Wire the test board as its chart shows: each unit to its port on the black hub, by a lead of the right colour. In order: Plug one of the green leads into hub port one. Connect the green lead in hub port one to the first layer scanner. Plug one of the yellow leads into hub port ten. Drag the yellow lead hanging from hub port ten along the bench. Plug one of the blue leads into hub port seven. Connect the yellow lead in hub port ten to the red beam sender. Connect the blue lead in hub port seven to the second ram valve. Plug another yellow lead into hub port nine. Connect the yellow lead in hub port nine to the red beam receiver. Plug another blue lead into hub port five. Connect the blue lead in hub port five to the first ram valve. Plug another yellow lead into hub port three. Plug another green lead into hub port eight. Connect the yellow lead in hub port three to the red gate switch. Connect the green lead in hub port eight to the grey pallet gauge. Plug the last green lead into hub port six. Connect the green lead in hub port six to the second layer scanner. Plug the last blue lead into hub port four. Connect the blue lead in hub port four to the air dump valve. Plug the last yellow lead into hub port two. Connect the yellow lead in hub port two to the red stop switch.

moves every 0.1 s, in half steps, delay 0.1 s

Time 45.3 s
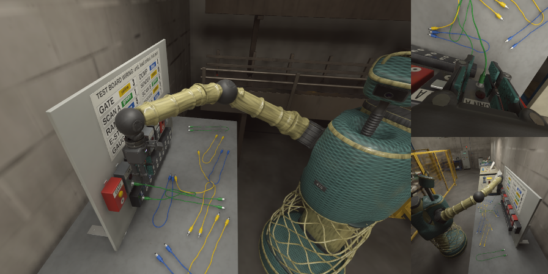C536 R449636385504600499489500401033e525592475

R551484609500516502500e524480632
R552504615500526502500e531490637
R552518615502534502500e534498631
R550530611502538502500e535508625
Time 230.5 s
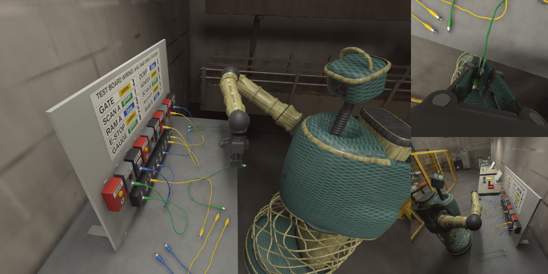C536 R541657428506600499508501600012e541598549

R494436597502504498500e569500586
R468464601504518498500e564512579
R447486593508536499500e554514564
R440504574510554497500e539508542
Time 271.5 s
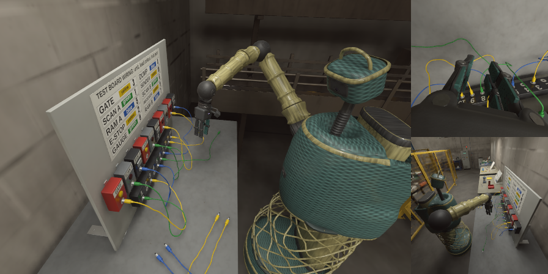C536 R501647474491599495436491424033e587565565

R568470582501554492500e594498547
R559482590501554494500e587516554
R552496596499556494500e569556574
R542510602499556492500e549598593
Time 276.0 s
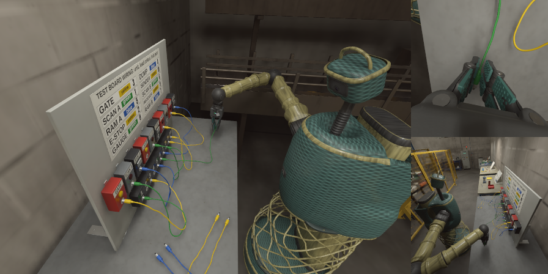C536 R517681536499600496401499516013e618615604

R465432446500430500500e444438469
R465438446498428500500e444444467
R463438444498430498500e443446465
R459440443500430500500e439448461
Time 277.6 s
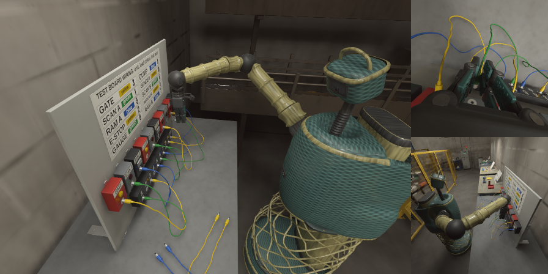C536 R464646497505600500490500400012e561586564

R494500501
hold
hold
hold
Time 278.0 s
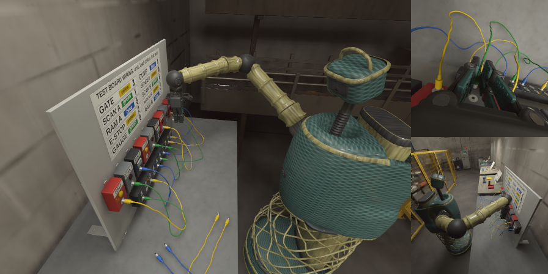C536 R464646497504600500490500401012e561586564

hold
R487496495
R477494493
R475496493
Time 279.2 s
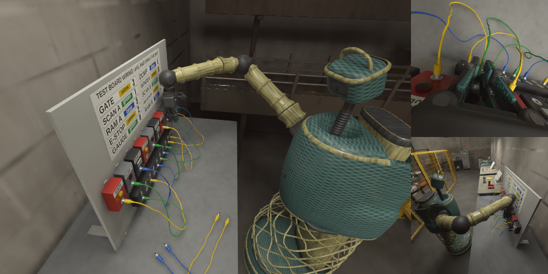C536 R456645496505600500490500401012e555586558

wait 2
R498500500
R502500500
R504500500
Re501506508
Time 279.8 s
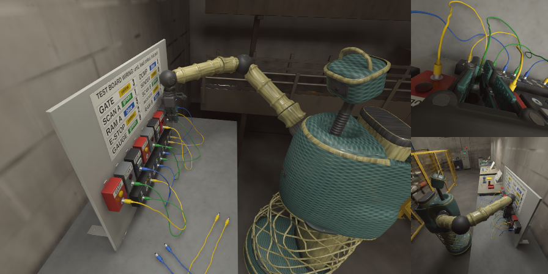C536 R456646496504600500490500401012e556586558

hold
hold
hold
R504498500500500500521
hold
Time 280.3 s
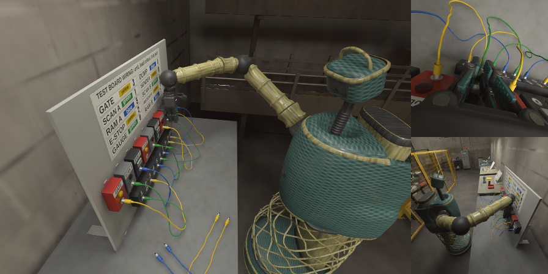C536 R456646496504600500490500401012e556587559

hold
R500500500
hold
hold
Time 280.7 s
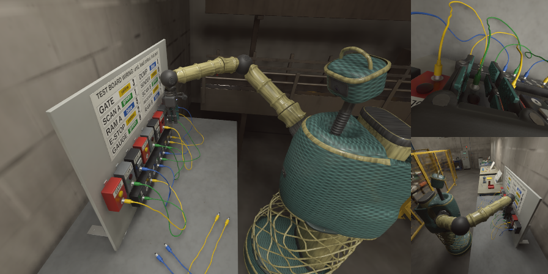C536 R456646496504600500490500401033e556587559

hold
R507486489
R513476476
R520470449
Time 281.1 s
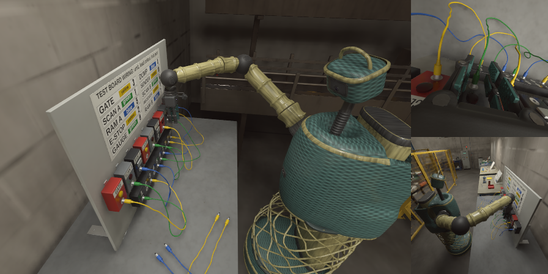C536 R457643494504600500490500401033e557585558

R527472422e493478473
R532480399500502500500e488476463
R535488389500504500500e485474456
R534490385500506500500e482472450
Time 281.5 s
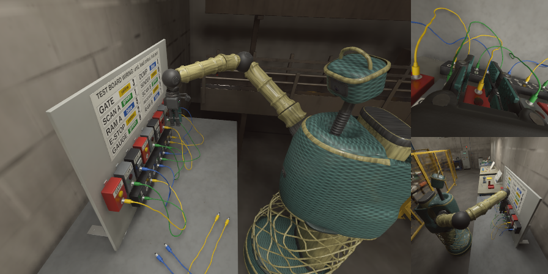C536 R464639473503600500488500401033e554579550

R534494385500508500500e481472446
R532498383498512502500e483470442
R530502384498514502500e482472438
R530506384498516502500e480474432
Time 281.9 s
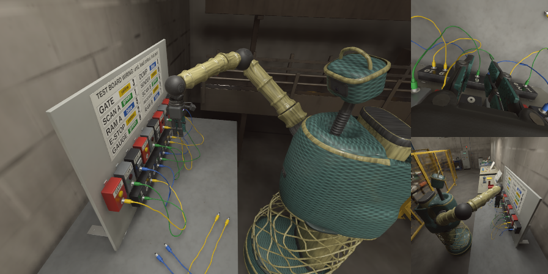C536 R471638448502600500480500402033e550572537

R528510384500516504500e479474428
R526512384500516504500e480476422
R524512382498516502500e480480418
R522516383498516502500e479484412
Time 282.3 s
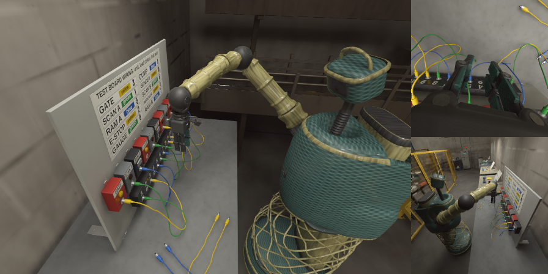C536 R478641422500600500468500405033e546567519

R518520383500516504500e481486408
R516524383500516504500e480490404
R514528383500518504500e482494401
R510532386500518504500e482502397
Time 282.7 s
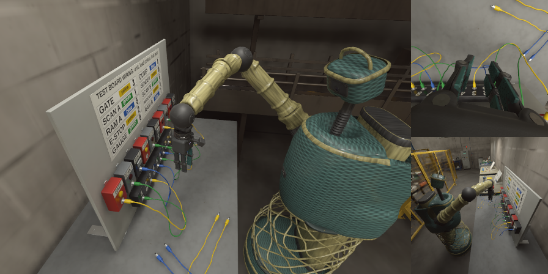C536 R481646396498600502456500410033e542565497

R504536387500516504500e483508395
R501542389500516504500e483514393
R497546390500516504500e483522393
R491552392500514504500e483532393
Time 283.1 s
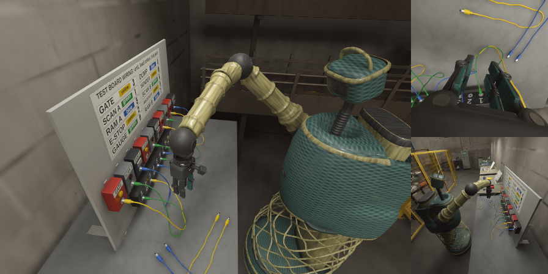C536 R482655371496600504445501417033e538568472

R486558397500514502500
R478564402498512502500
R473570407498508504500e482560403
R468574417e480570414
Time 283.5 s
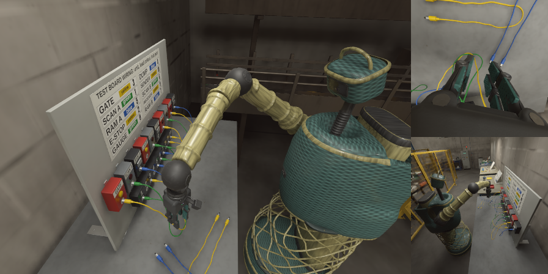C536 R478669349495600505438500422033e534579449

R465576428498502502500e473582429
R463574440e464596448
R462574452e460604467
R468562470e464592484
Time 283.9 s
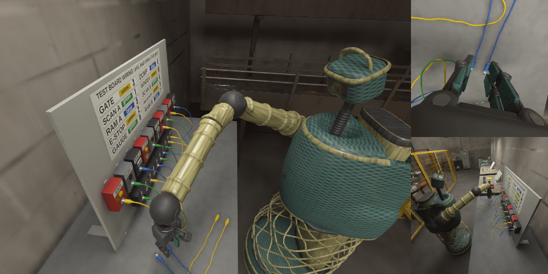C536 R470686335495600504437500423033e527600436

R480546486e471568497
R490524497e484536504
Re492514503
hold
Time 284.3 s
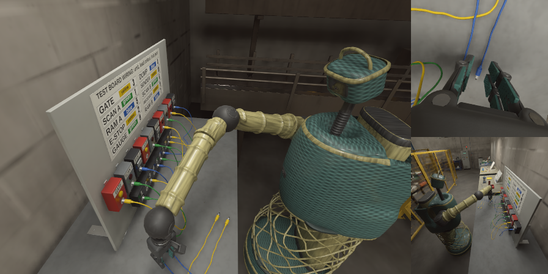C536 R468692332494600504437500423033e523610435

hold
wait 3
R500500502
hold
hold
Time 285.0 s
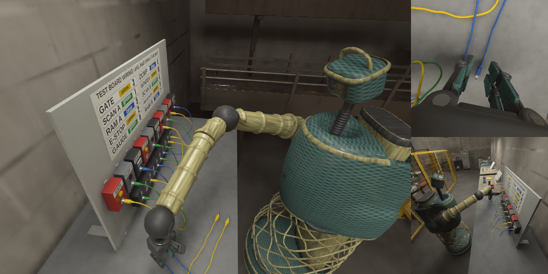C536 R468692333494600504437499422033e523609436

hold
R496518497500500500490
R493536493502502500500e491540491
R495542495e484552500
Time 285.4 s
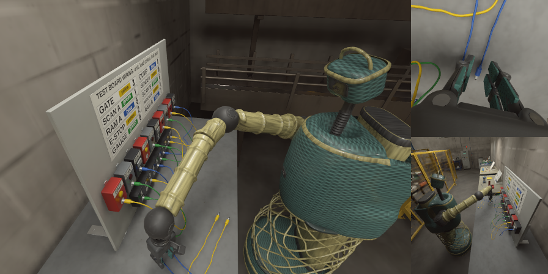C536 R467696332494600504436500423023e522613435

R498538498e490534503
R502526500e496516502
R502518500
R500510500
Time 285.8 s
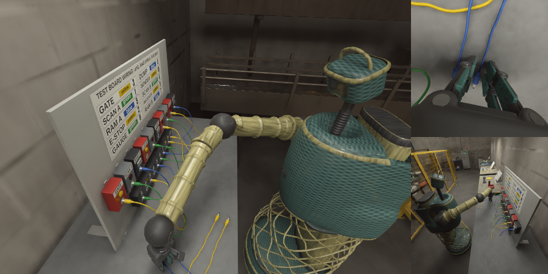C536 R466702332494600505436500423023e521619435

hold
R500504500500500500490
R500504500500500500490
R500504500500500500490
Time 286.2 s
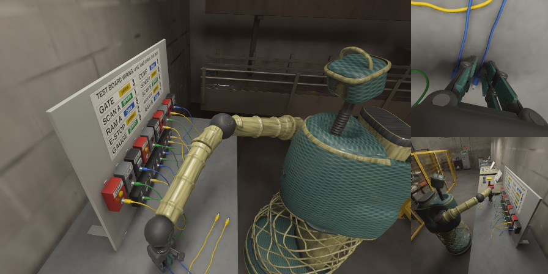C536 R466702332494600504436500423013e520619435

R500504500500500500487
hold
hold
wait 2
R516494498
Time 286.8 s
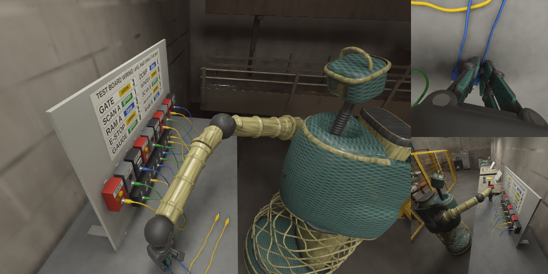C536 R466702332494600504436500423012e520619435

R534480502
R544456529e500448546
R546436565e496432581
R542426594500498498500e499422607
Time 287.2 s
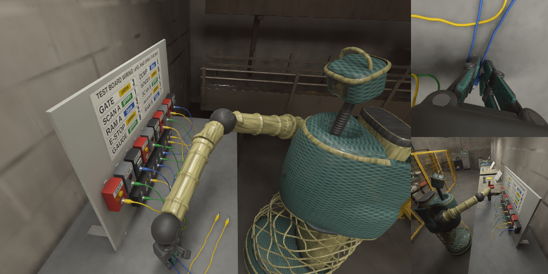C536 R474696336493600504436499423012e521608445

R536422611502494498500e502424619
R532422617502488498500e507432624
R529424619502484498500e513442625
R525424620502482498500e519450625
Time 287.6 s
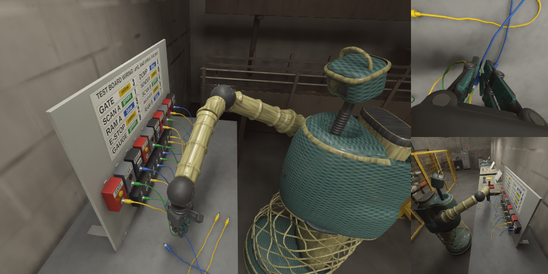C536 R482680360493600503442498419012e522592473

R523424620502482496500e523456624
R523424620502480496500e529462623
R521424620502478498500e535466621
R521422620502478498500e541472620
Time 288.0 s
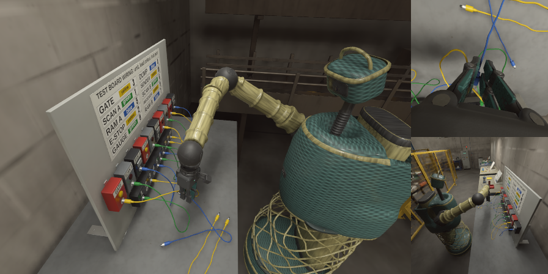C536 R487663386493600502454499411012e529583501

R520418616502480498500e544478616
R520414612502480496500e545484607
R517410611501480492500e548488601
R515404605499480488500e547494591
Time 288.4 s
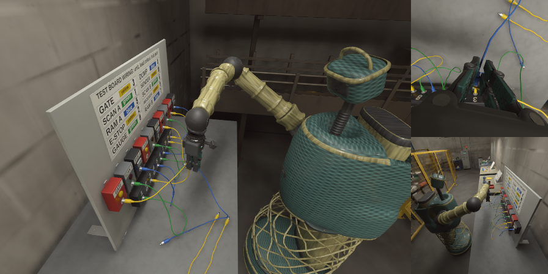C536 R491645412494600501469499405012e539579526

R514398599498480486500e544498577
R513390589500480484500e537496560
R510384579500482482500e531492541
R506384564500486480500e526482517
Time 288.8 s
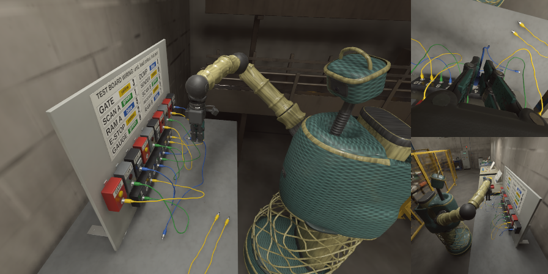C536 R494622433504600499484499401012e548578540

R504388550500490480500e537450493
R500394536500496482500e551424476
R503396526500498486500e552422467
R503402524501500490500e556424461
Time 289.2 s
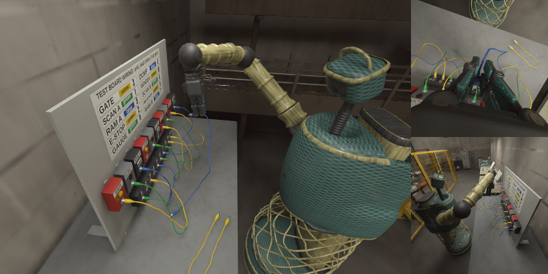C536 R495598443518598498489500401012e557565537

R503406526499500494500e556430461
R506406530500500496500e556436465
R511410537e546454478
R514418551e534476502
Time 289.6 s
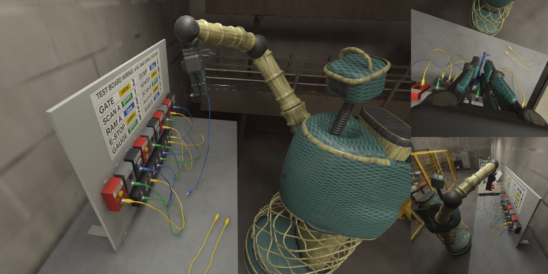C536 R496577450522597497489499401012e569552530

R519432572
R526456600e555488542
R534478619e581480551
R540490630e593478553
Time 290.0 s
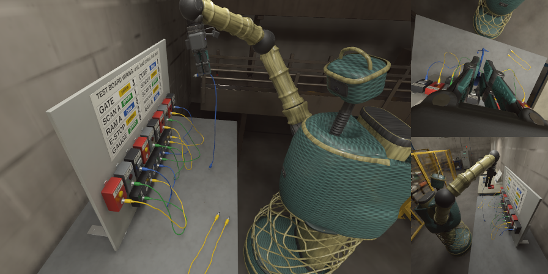C536 R501565468522597497489499401012e582548539

R540496632e595482549
R537504620e584490542
R532514597e567496536
R522540552
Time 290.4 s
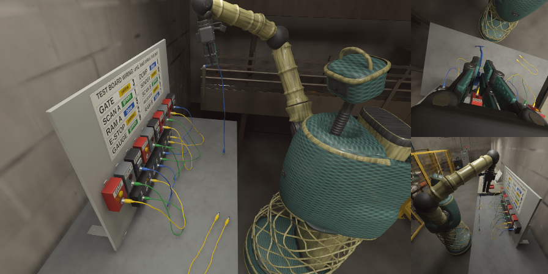C536 R510564496522597496489499401012e600546549

R511570505e511522537
R499594462e489524527
R494608434500500502500e481514510
R492610418501500506500e479506496
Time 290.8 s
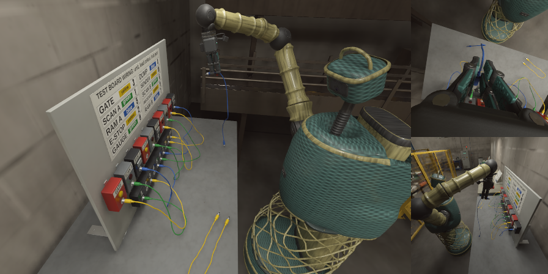C536 R512581495522598498490500401012e600550555

R493608410499500512500e478500488
R491608408500500514500e478496483
R489608409500500516500e473494475
R488608405504500518500e467488462
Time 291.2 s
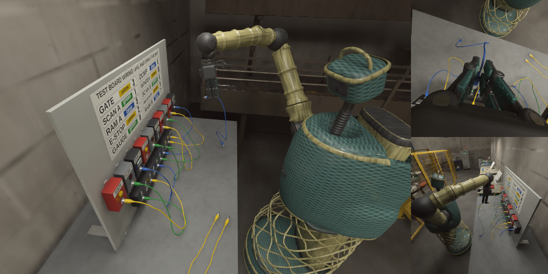C536 R510606476514599500490501401012e594549550

R488606405506500519500e463482444
R486604403510500519500e457476427
R486604403512498517500e447476410
R482604403514498512500e439480395
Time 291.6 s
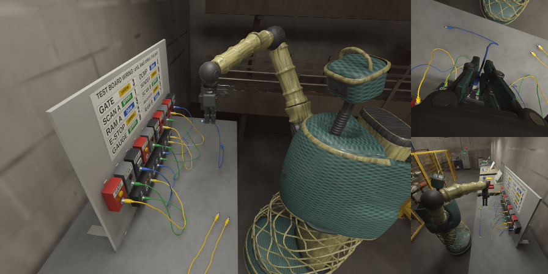C536 R507630455502600507489507401012e584544533

R477604406513500510500e433488381
R467604409513500508500e423500376
R453600413513498505500e414516375
R429594426512498503500e409534380
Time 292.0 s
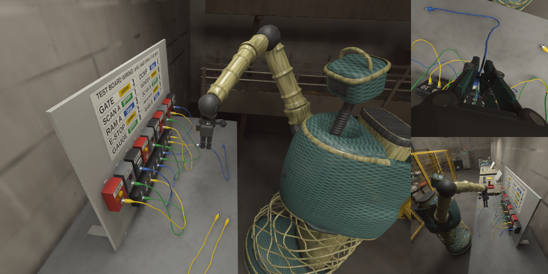C536 R501652435496598519489518402012e567544506

R408588441510500501500e412548386
R389578463508500501500e418554405
R379568482
R383560500
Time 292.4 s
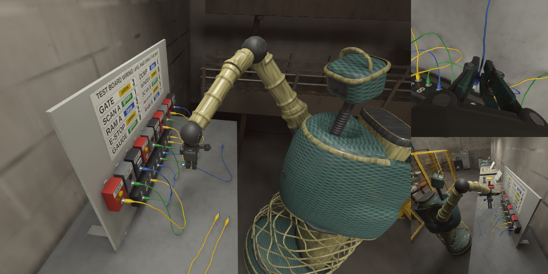C536 R479671424497596526490526404012e548557486

R397554510e439564481
R423540511e455552491
R451528510e473532493
R476514505e487514495
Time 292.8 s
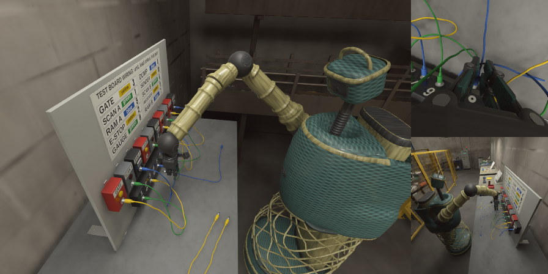C536 R460681426496596526490525404012e538568483

Re496504498
hold
hold
hold
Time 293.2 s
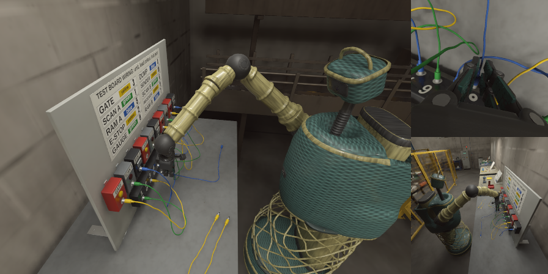C536 R458682426495596526490525404012e537568483

hold
hold
R502498498
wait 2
R500500500
hold
R492500497
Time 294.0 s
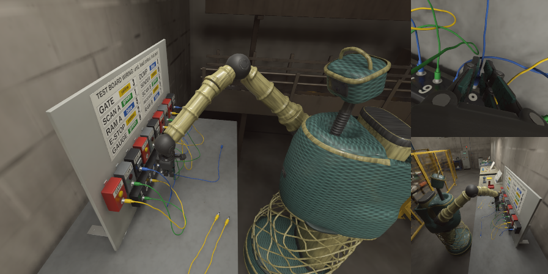C536 R458682426495596526490525404012e537568483

R477498493
R471500491
R475500497
R480498502
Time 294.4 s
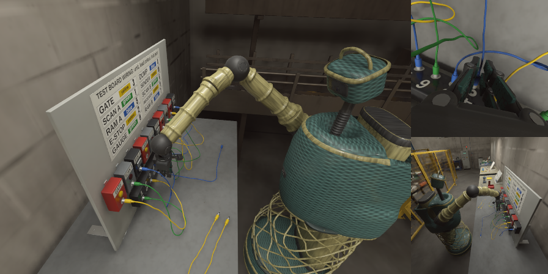C536 R453682425496596526490525404012e535571480

R484498504
R482500502
R478500503
R478500503e492512501
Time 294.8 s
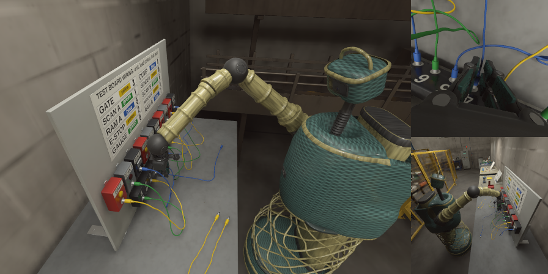C536 R451682425496597526490525404012e534573480

Re494508503
R490500501500498504500
hold
hold
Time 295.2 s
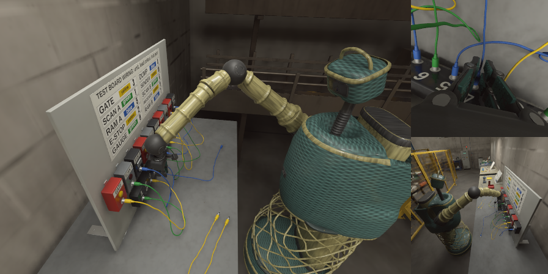C536 R449682426496596526490526404012e533574480

hold
hold
R496500500
R502500500
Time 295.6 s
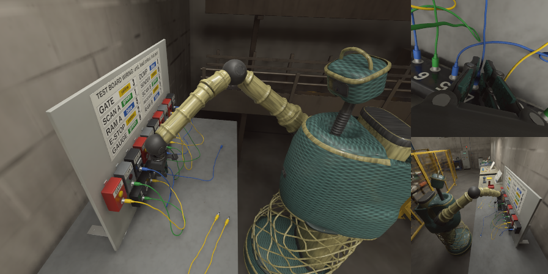C536 R449682426496596526490526404012e533574480

hold
hold
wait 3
R502500500500500500521
hold
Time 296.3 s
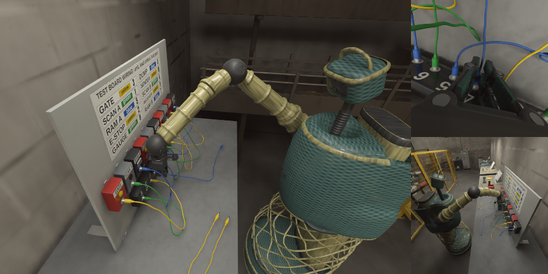C536 R449682426495596526490526404012e534573480

hold
hold
hold
hold
